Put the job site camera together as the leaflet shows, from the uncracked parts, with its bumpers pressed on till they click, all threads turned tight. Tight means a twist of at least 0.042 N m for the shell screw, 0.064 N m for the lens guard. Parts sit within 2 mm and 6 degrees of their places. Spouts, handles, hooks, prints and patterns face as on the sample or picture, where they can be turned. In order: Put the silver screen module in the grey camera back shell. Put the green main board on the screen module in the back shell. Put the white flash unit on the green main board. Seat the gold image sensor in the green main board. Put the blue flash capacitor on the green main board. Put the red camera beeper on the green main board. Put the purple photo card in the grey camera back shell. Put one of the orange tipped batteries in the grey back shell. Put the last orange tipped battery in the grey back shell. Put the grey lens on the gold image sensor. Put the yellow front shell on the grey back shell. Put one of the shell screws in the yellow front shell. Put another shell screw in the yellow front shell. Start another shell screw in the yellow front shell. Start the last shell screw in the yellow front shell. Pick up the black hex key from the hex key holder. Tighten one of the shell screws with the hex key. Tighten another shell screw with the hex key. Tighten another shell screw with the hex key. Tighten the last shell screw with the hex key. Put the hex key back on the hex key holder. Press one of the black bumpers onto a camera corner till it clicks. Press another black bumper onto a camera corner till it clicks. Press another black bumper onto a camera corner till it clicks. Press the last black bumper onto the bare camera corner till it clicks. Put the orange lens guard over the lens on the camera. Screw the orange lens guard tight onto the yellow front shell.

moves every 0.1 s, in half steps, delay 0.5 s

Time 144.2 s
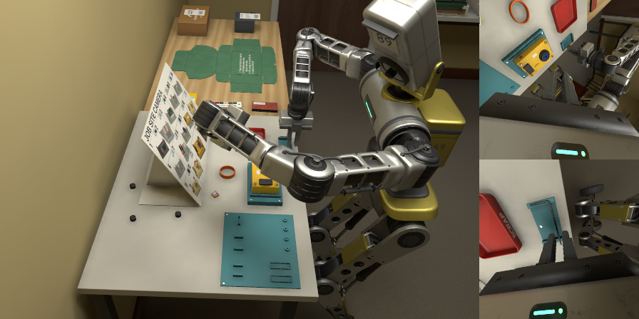C542 R557733526500600499600500499014e570668597 L514685475547570553546429553012e544651400

R501514499
hold
hold
hold
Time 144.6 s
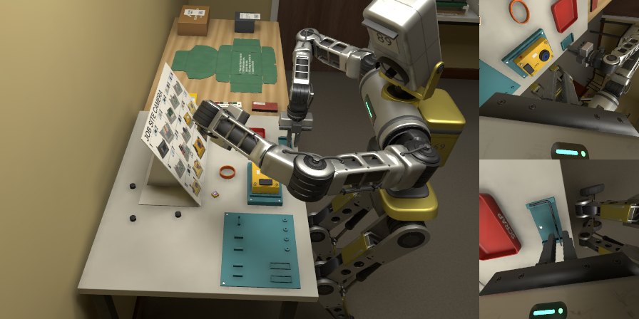C542 R556735526500600499600500499014e570669597 L514685475547571553546429553012e544651400

R499500501500500500486 L500500500500500500508
hold
R500500500
hold
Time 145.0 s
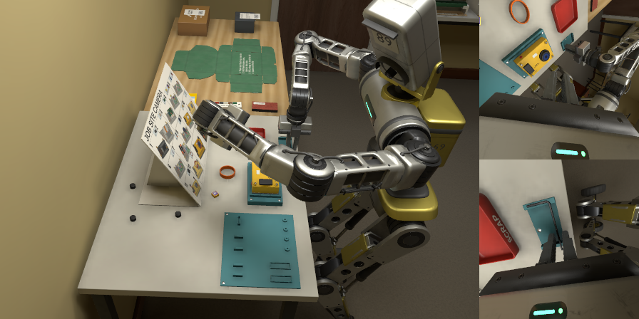C542 R556738526500600500600500498014e570671596 L514685475547571553547429553012e544651400

R499482499500494500500
R496452496500486500500
R493434490501466499500
R487432482503436500500e477458483 Le499500501
R480438475504416501500
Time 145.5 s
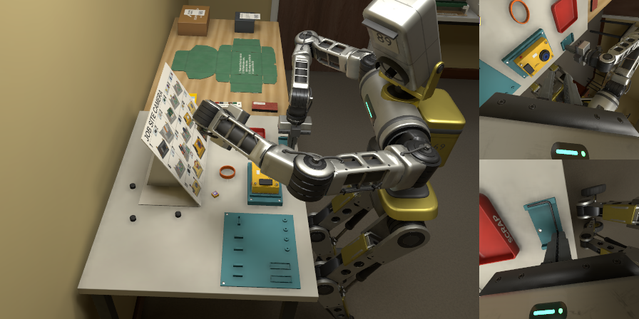C542 R556738526500600500600500498002e570671596 L514685475547571553547429553020e544651400

R474450469506410503500
R468460464509410506500
R466468461511410511500
R460476458512410517500e464478457
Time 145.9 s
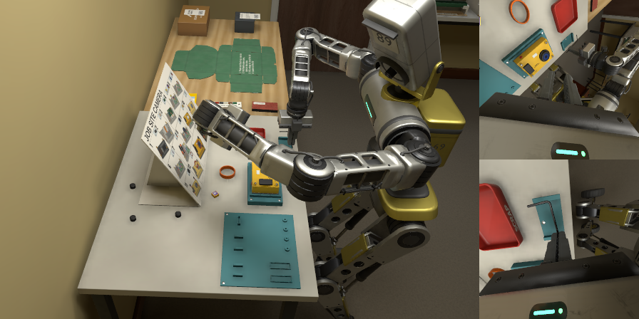C542 R555729525500600500599500512002e569666596 L514685475547571553547429553020e544651400

R458480457510410524500e473476459
R457482453506410531500e483484472
R455482448502408535500e493492487
R454480444495408543500e507496510 L506508506
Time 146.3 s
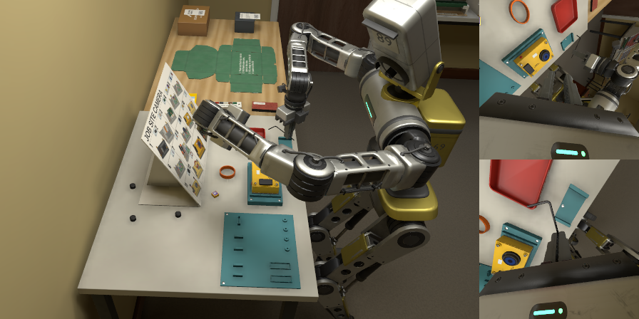C542 R550718519496600504572500570002e561659588 L514685475547571553547429553020e544651400

R455478440487410548500 L516524518
R457476436478414548500 L523534525
R460476436471420544500 L524536527500502500500
R471480452474442533500 L519528521
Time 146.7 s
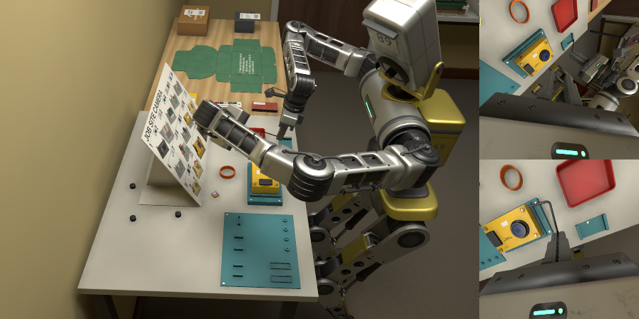C542 R541713509476597502511501599002e554655580 L514685475547571553547429553020e544651400

R487488479485474516500 L509514511
R497496494496494504500
hold
R500502500500500500500
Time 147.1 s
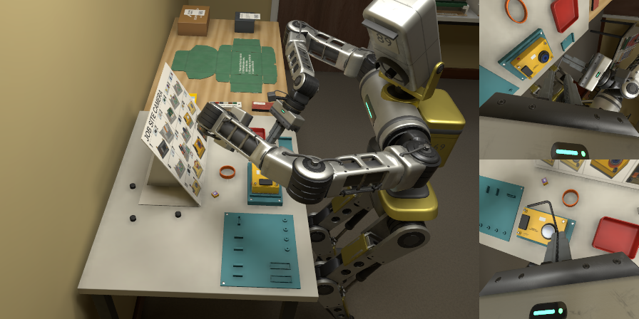C542 R531708496453583470446501584002e558657584 L517689478547571553547429553020e544653400

hold
hold
L510514510501500501500e500496500
L522528521e499502501
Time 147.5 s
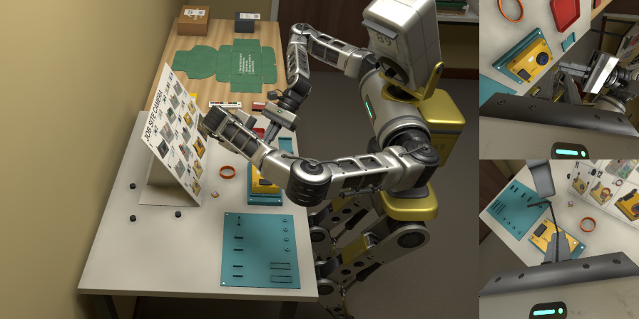C542 R527706489452571448426500567002e562661590 L519693481547571552547429553020e543655400

L526532525
L524532524
L520528520
L514522517
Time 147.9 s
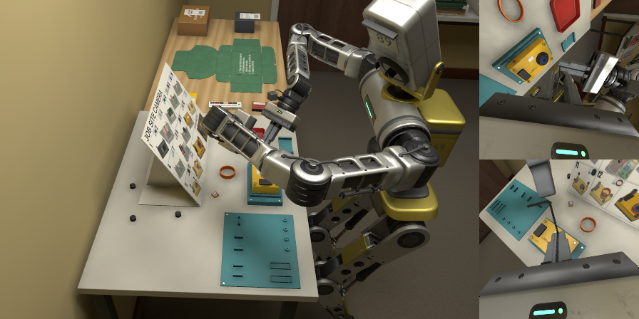C542 R527706489452571448426500567002e562661590 L519693481547571552547429553020e543655400

hold
L503504503
hold
hold
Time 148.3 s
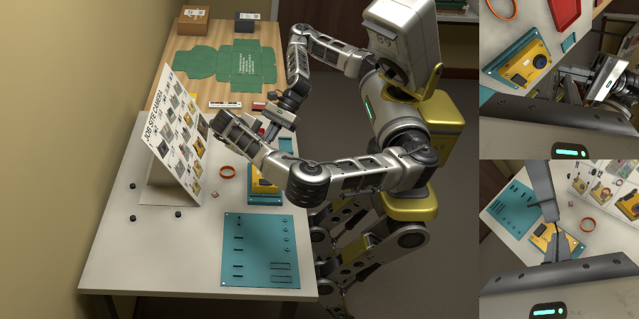C542 R527706489452571448426500567002e562661590 L524699486547571553548429552020e543657400

L499500499500500500480
hold
hold
hold
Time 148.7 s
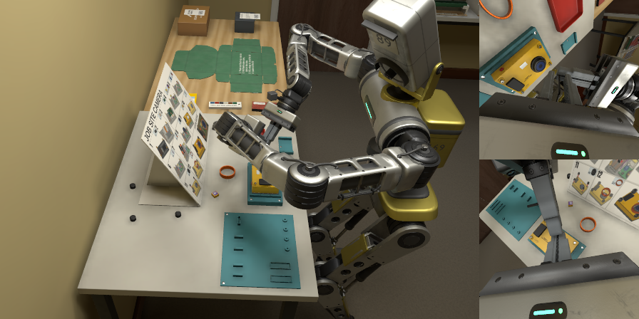C542 R527706489452571448426500567002e562661590 L526702488547571553548429552020e543658401

hold
hold
R500500500500500500514
hold
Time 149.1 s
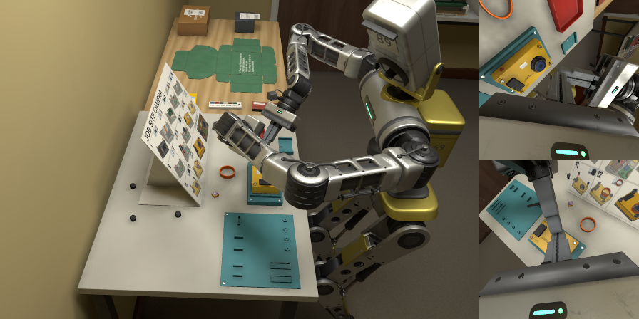C542 R527706489452571448426500567002e562661590 L526702488547571553548429552002e543658401

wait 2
R504492507
R516476518
R523466525
R524464527
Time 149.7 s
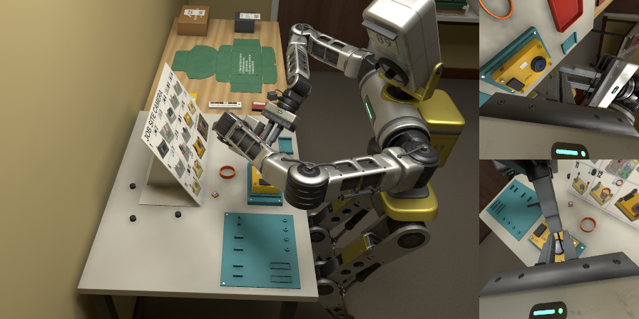C542 R527706489452571448426500567016e562661590 L526702488547571553548429552002e543658401

R517474525506508494500 L496502507490484507500
R509494525514520486500 L490504516472454520500
R505510541521534476500e484466482 L486506517458432523500e514408503
R508520569526548464500e491464486 L486506512452420518500e516388529
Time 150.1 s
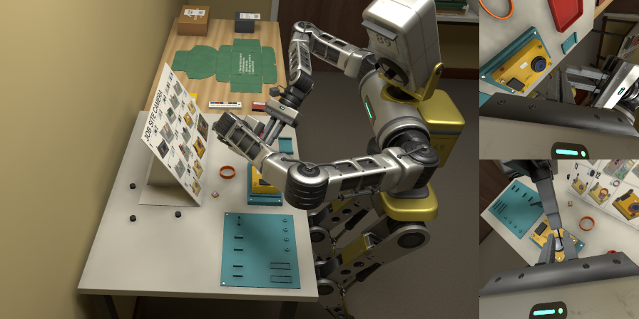C542 R529702492452570448426500567016e564660591 L526702488547571553548429552002e543658401

R513526590526556456500 L489506509451416511500e518386562
R515526596525560449500 L492504506452410503500e520398589
R514524597520562445500 L493502504456406496500e520418600
R514526600513562443500 L496502504465406491500e518444599
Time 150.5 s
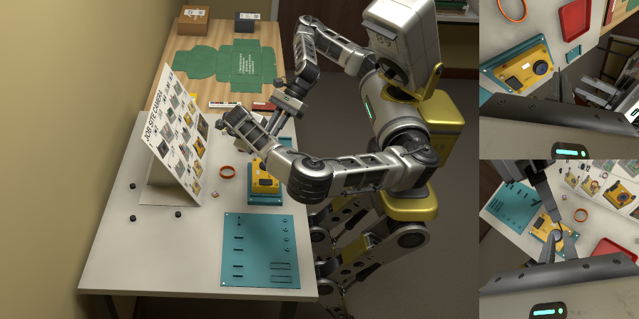C542 R533699498453577457433500574016e567655594 L525703490528582550540442571002e544653400

R511526603508554452500 L499504507472406486500
R507524605504530473500 L502504510480406486500
R504522602501510490500 L502506513489412489500e501504548
R503518592 L503512514494424492500e496512533
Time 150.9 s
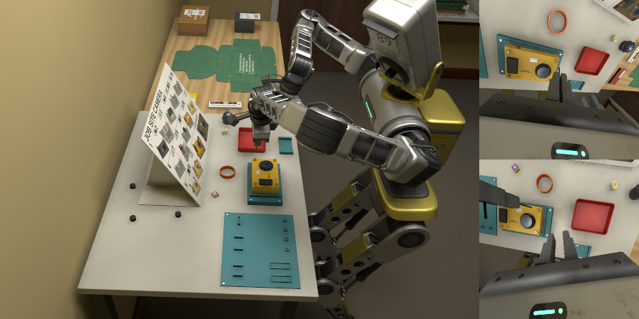C542 R535704517473596490470501595016e567650592 L523704492497597524486476596002e548629412

R502514569 L502516513497446494500e496510524
R502508535 L500510508499474499500
L500502503500492500500
hold
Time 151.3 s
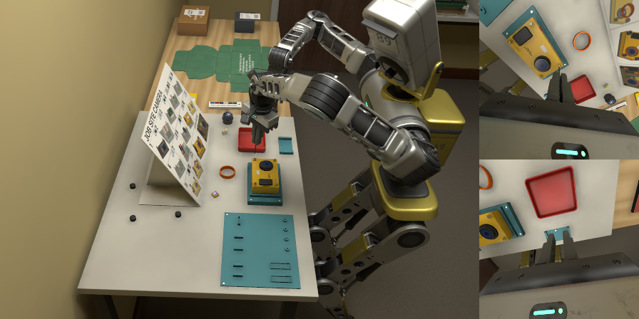C542 R538709540500600499502501600016e575653599 L522705493497600502425497566002e551621431

hold
hold
L500512500
L499524499501500501500
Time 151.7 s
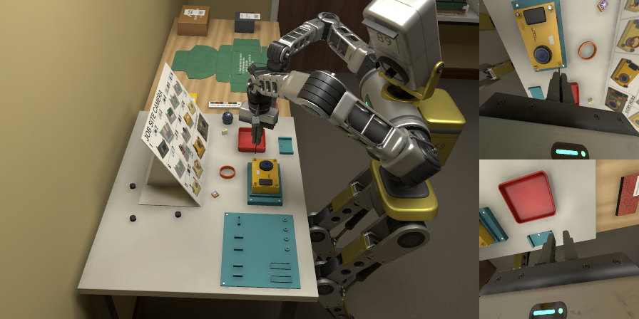C542 R538712552500600499502501600016e586656606 L522707496500600499408500538002e550623436

L500524500
L500516500
hold
hold
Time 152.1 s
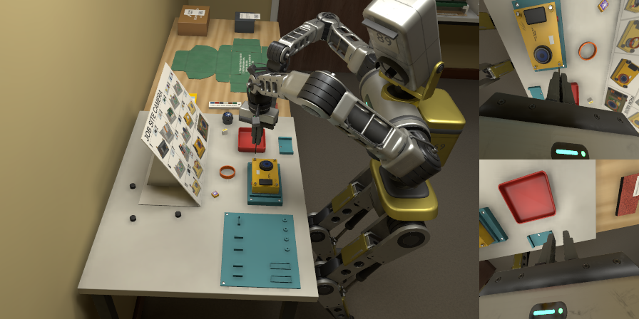C542 R538712552500600500502500600016e586656606 L522707496500600500407500538002e551623436

hold
hold
L500502500
L500510500
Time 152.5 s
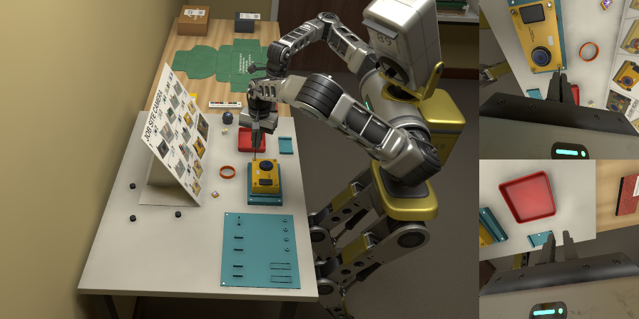C542 R538712552500600500502500600016e586656606 L522712496500600500407500538002e549625437

L500516500
L500512500497506500500
L499508499499510501500
L499508499500508500500
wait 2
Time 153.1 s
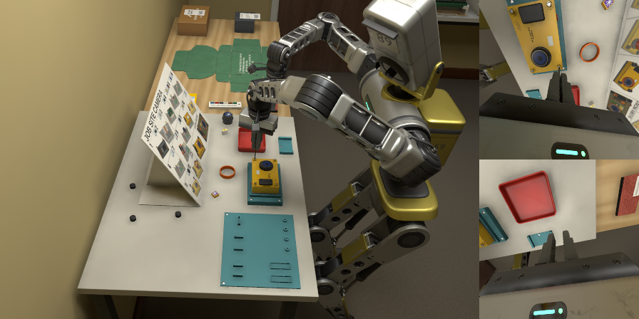C542 R538712552500600500502500600016e586656606 L522713496500600500407500538002e549625437

L499500499499498501500
L499494499499494501500
hold
R500498500
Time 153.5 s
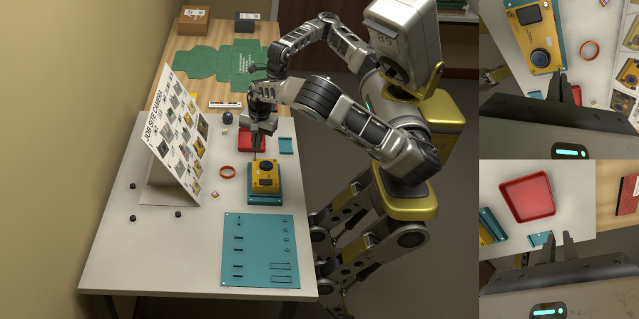C542 R538712552500600500502500600016e586656606 L522713496500600500409500542002e549626437

L500506500
L501512501
L501512501500506500500
L500512500501510499500
L500512500501508499500
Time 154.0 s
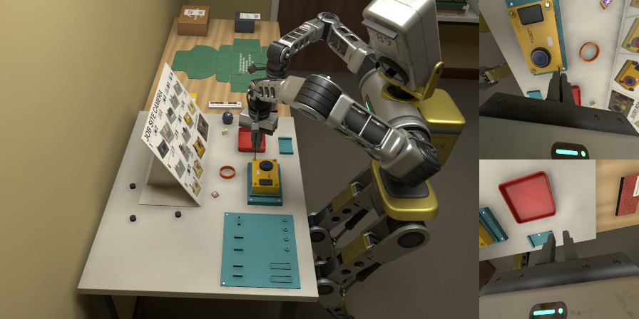C542 R538712552500600500502500600016e586656606 L522713495499600499408500540002e549625437

hold
hold
L500504500501498499500
L500498500503496497500
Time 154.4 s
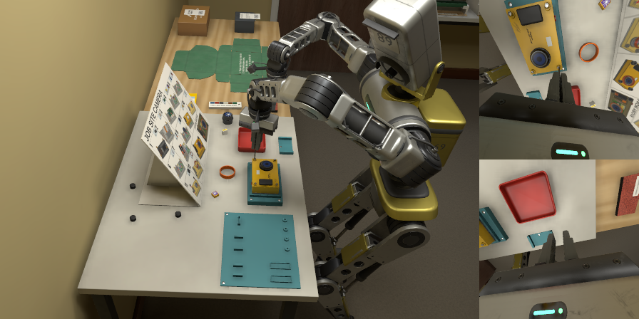C542 R538711552500600500502500600016e586656606 L522713495498600499409499541002e549625437

L500496500503496497500
L501498501
L501506501
L500512500
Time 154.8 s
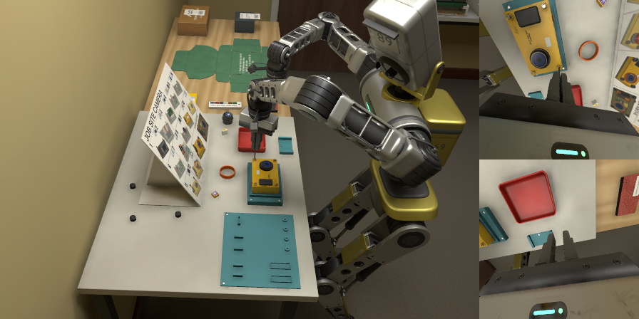C542 R538711552500600500502500600016e586656606 L522713495499600499410499544002e549626437

L500510500500506500500
L499506501500510500500
L500506500500508500500
hold
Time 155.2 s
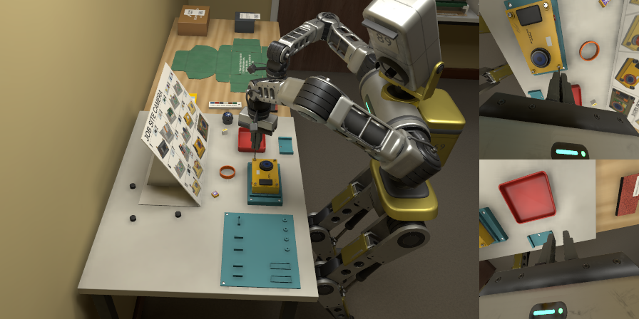C542 R538712552500600500502500600016e586656606 L522712495500600501409500542002e549626436

hold
L500506500500546500500e496508499
L500506500500594500500
L500506500500610500500
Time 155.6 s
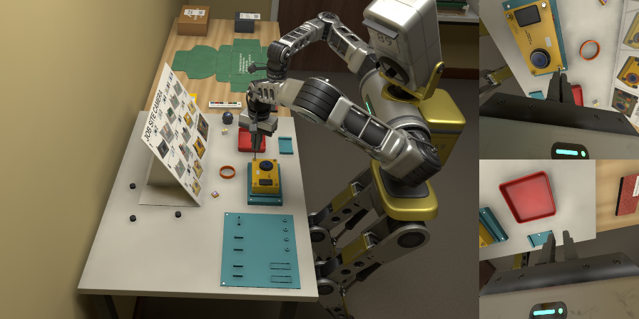C542 R538711552500600500502500600016e586656606 L522713495500600500411500546002e548627436

L500506500500612500500e486526486
L500506500500612500500
L500506500500612500500
L500506500500614500500e488524486
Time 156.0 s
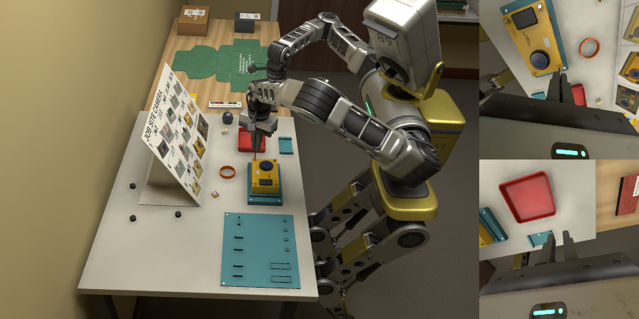C542 R538712552500600500502500600016e586656606 L522713495500600500418500558002e548627435

L499506499500614500500
L499506499500612500500e491522489
L499506499500612500500
L499506499500614500500e491524492
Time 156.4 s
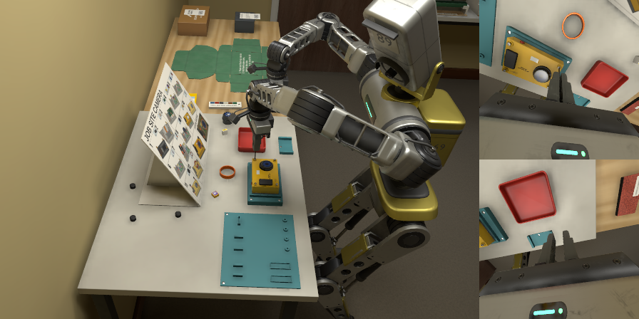C542 R538711552500600500502500600016e586656606 L522713495500600500487500599002e545632432

L499506499500612500500
L500506500500612500500e494520494
L500506500500614500500
L500506500500614500500e494520494
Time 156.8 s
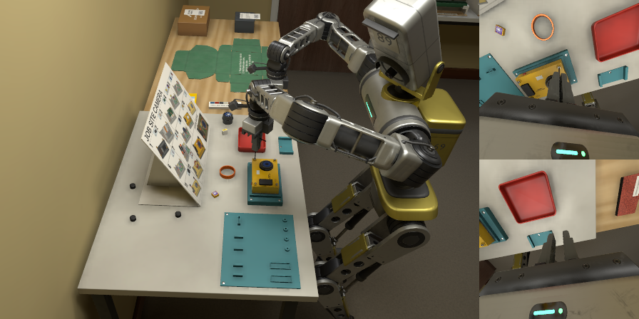C542 R538712552500600500502500600016e586656606 L522713495500600500565500576002e543637429

L500506500500612500500
L500506500500612500500e496516496
L499506499500612500500
L499506499500612500500
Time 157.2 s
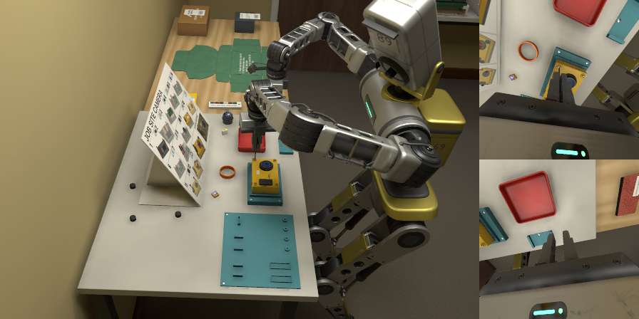C542 R538712552500600500502500600016e586656606 L522713495500600500600500502002e541642428

L500506500500612500500e497516497
L500506500500614500500
L500506500500614500500e497512500
L500504500500612500500
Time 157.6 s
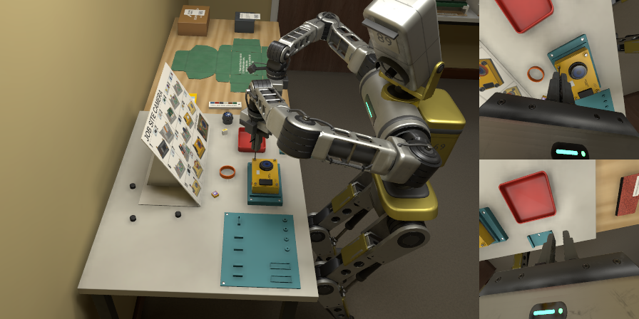C542 R538711552500600500502500600016e586656606 L522713495500600500576500435002e540645427

L500500500500596500500
L499492499500518500500e501494499
L499486499500430500500e503482503
L500488500500390500500e503482503
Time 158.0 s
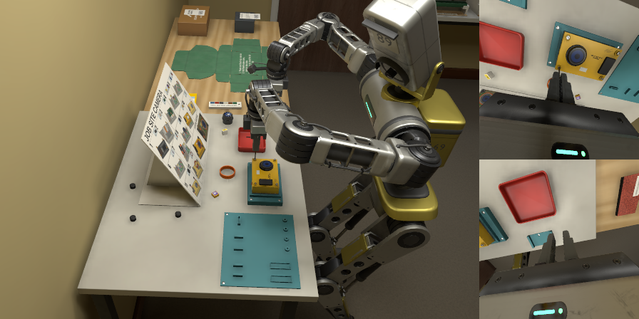C542 R538712552500600500502500600016e586656606 L522713495500600500491500400002e540649426

L500496500499382499500e504484501
L500500500499382499500
L500500500500382500500e504484501
L501498499500382500500
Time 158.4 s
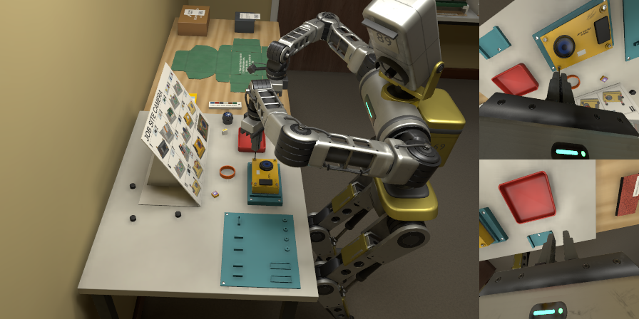C542 R538712552500600500502500600016e586656606 L522713495500600500441500419002e539650426

L501500499500380500500e504482504
L501500501500380500500
L500500500500382500500e506480506
L500500500500382500500
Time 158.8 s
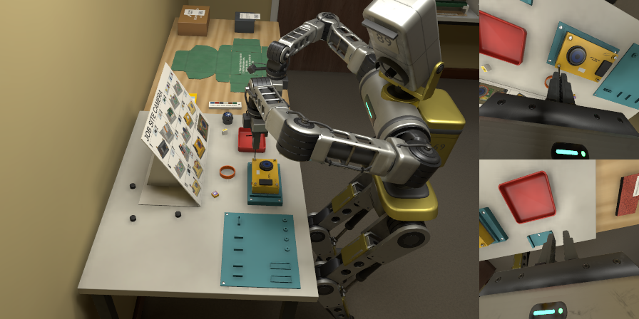C542 R538712552500600500502500600016e586656606 L522711495500600500523500403002e540646426

L500500500500380500500e507478507
L501500501501380499500
L500500500501382499500e509476508
L500500500499382499500
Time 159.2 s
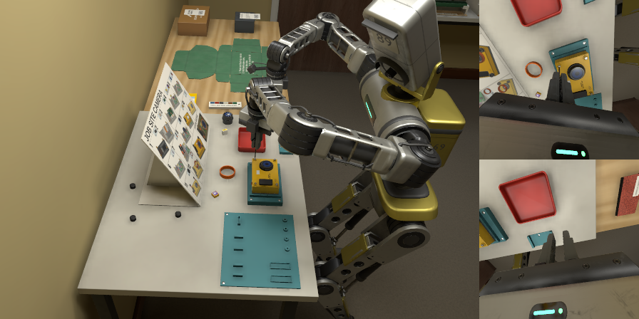C542 R538712552500600500502500600016e586656606 L522711495500600500590500457002e541642427

L500498500499382499500
L500500500500382500500e511476511
L500500500500380500500
L501500501500380500500e513474515
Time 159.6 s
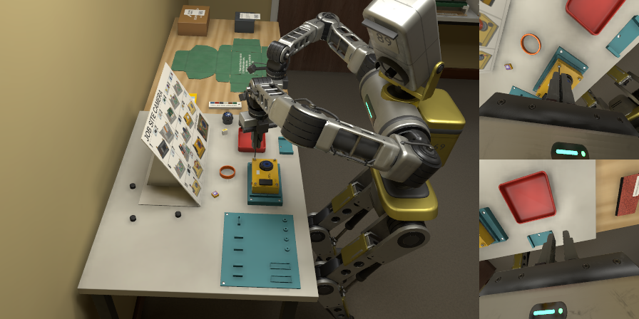C542 R538712552500600500502500600016e586656606 L522711495500600500590500544002e542638428

L499500501500382500500
L499502501500382500500e516474521
L500504500500382500500
L500504500500382500500e519474524
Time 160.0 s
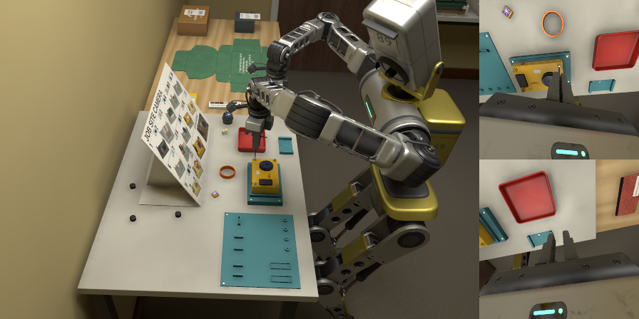C542 R538712552500600500502500600016e586656606 L522711495500600500523500597002e545633431

L500504500500390500500
L499502501500430500500
hold
hold
